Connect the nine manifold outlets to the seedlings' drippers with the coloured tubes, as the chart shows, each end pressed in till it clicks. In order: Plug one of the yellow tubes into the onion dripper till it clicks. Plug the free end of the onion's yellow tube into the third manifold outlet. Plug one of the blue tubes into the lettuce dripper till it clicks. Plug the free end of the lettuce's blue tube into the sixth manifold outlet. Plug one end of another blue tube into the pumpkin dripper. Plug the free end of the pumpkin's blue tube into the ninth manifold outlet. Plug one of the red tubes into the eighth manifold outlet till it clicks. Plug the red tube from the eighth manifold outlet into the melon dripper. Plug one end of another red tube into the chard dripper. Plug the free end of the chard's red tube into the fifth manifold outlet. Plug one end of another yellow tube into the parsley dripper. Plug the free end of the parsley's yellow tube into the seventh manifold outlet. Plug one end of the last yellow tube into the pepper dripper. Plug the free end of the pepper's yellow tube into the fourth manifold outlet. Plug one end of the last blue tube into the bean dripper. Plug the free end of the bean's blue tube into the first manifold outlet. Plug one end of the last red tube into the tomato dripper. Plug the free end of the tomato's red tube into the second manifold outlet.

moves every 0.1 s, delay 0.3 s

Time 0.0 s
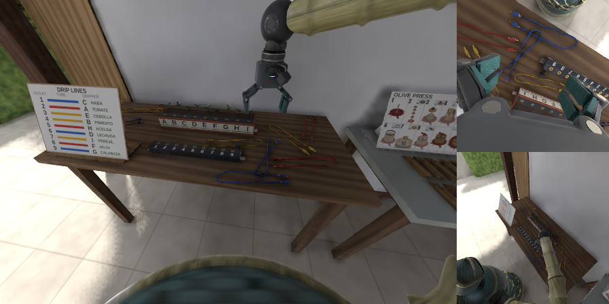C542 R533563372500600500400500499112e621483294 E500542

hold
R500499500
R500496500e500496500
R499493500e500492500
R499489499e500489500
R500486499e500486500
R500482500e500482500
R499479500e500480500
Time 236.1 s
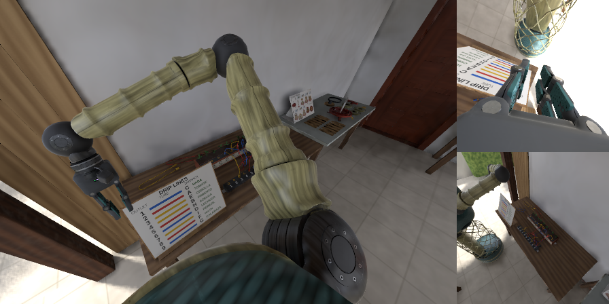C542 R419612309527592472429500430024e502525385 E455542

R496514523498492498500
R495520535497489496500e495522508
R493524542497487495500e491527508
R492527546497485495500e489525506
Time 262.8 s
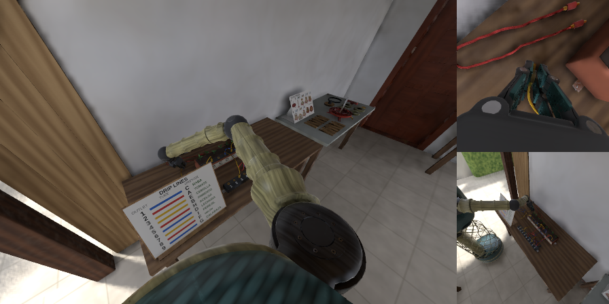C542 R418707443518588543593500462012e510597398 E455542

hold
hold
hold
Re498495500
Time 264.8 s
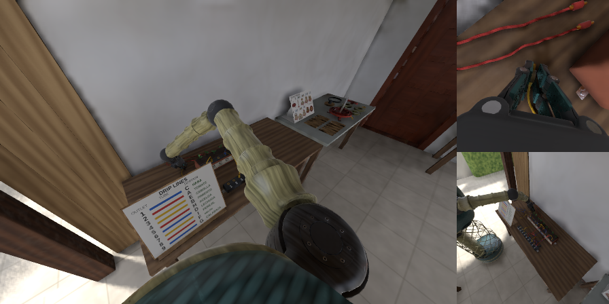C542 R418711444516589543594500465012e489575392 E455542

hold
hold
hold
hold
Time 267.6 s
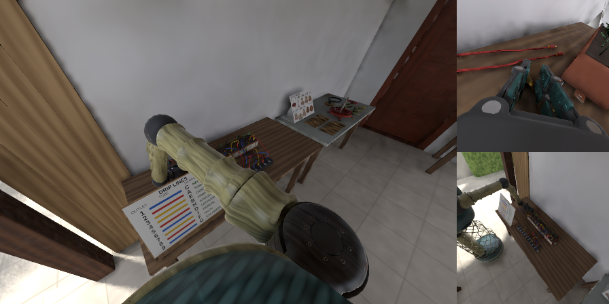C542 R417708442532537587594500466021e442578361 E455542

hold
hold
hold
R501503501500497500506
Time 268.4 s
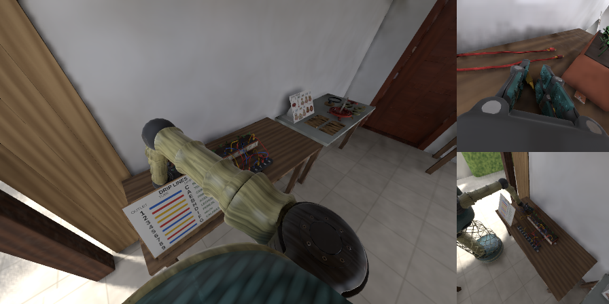C542 R417708442529534589595500469026e441580360 E455542

R502498505498484500500
R501499503498484500500e506487505
R501500502497486500500
R501502502498491500500
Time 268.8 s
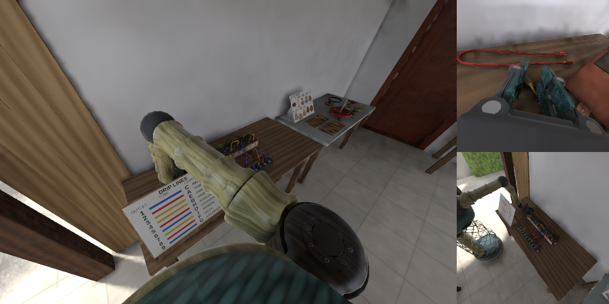C542 R418707444509538592599500490027e442573360 E455542

R501504501499495500500
hold
hold
R500500502499495500500
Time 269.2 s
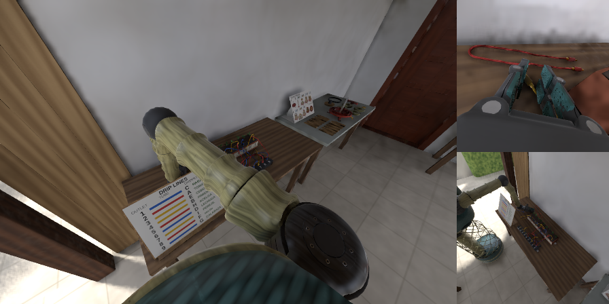C542 R418708445494541591600500507027e444570363 E455542

R499499503498490500500
R499499504498489500500
R498500504498489500500
hold
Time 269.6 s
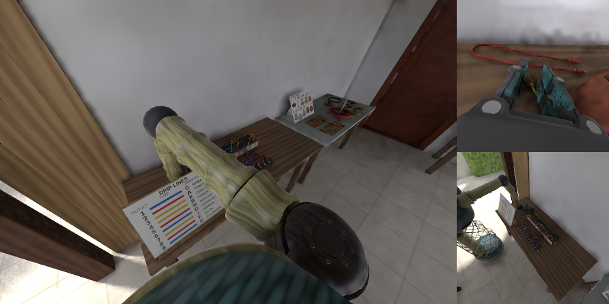C542 R419708445488542590599499513027e445570363 E455542

hold
R500500499500499500500
R500500499500499500473
hold
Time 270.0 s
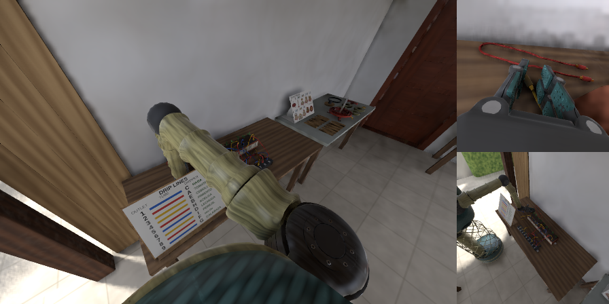C542 R418708446478544587597500525027e447568366 E455542

hold
hold
hold
hold
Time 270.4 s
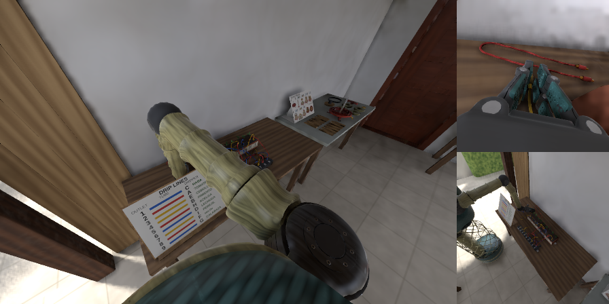C542 R418708446477544587597500526012e447568366 E455542

hold
hold
R499499501
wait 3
R500500500500500500519
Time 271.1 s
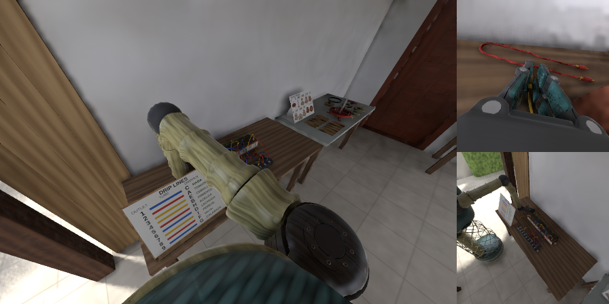C542 R418708447477544587597500526012e448568366 E455542

hold
hold
hold
R500499500
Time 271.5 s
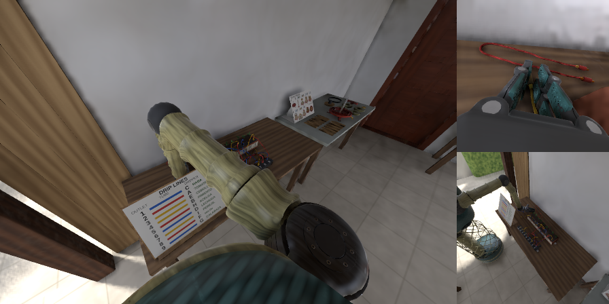C542 R418708447477544587597500526024e448568366 E455542

R500498502
R499499502
R499501501
hold
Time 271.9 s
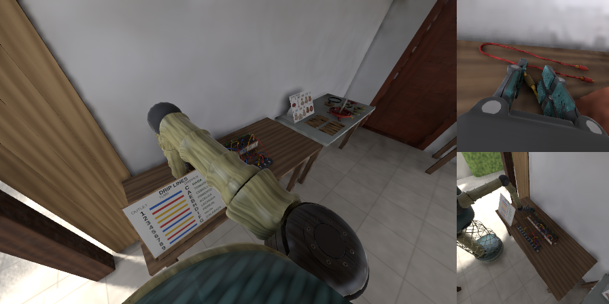C542 R418708447477544587597500526031e448568366 E455542

hold
R501500501502502501500
R501500503503504501500
hold
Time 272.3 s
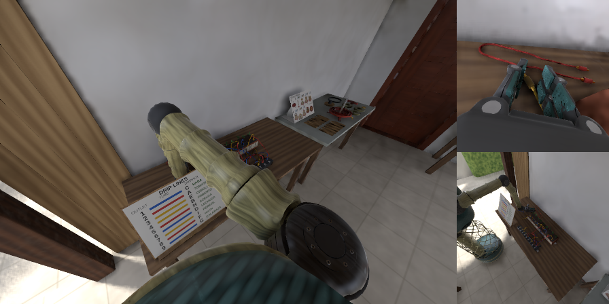C542 R418708447477544587597500526031e448568366 E455542

R500500501501501500500
hold
R500500500
R500500500500500500469
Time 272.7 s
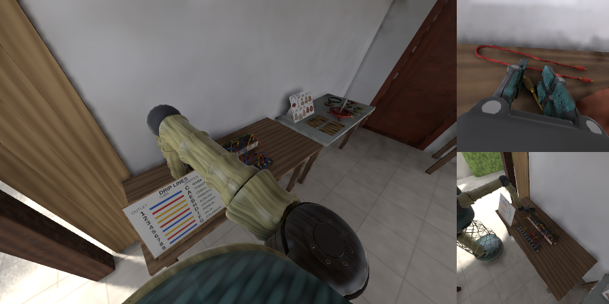C542 R418708448480541589597500522031e447570365 E455542

hold
hold
hold
hold
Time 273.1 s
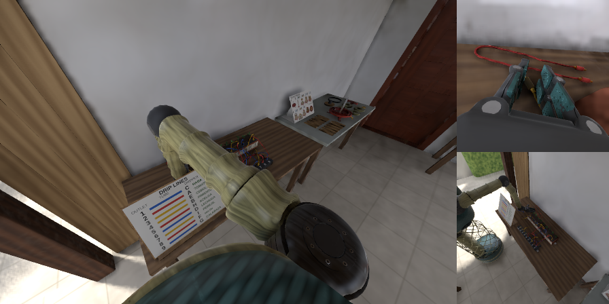C542 R418708448480541589598500522018e447570365 E455542

hold
hold
R500496500
R500492499
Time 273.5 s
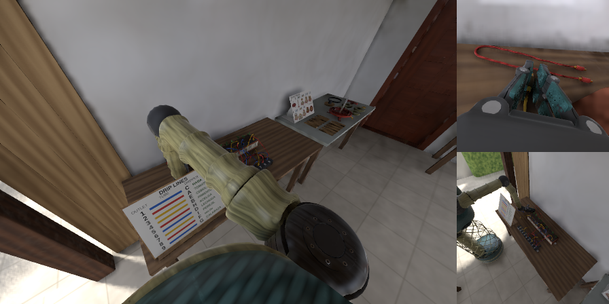C542 R418708448480541589598500522012e447570365 E455542

R500484497500503500500
R502477495500505500500e499478496
R504469491499509500500e499467493
R506462488498512500500e497462489
R508454483498517499500e496454483
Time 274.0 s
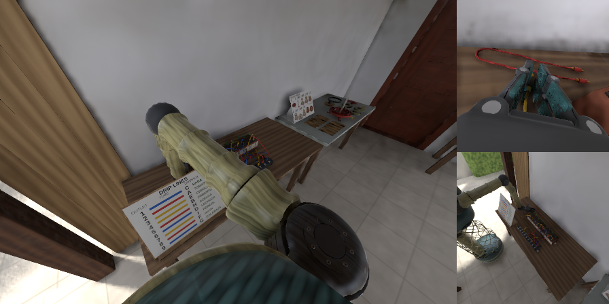C542 R418705448481541589598500521012e446566364 E455542

R510449479497521499500e497450480
R510447477497523500500e500450480
R511447477497524500500e505452483
R512447477497524500500e510455486
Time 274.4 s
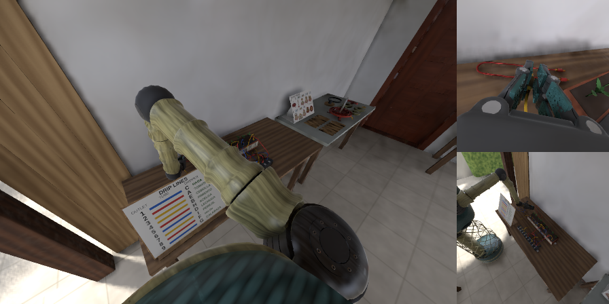C542 R421689443496543590600500504012e446550360 E455542

R512447477496524501500e516456490
R512446478496524501500e520459494
R514447478496524501500e524462497
R520451478495525503500e529464501
